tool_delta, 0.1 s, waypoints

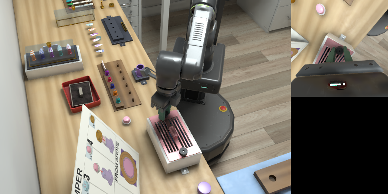R 71 847 690, 0 100 0, 56 0 83, 25. Camera 932, 1 74 67, 100 -1 0

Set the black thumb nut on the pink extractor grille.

R500500501500500554475
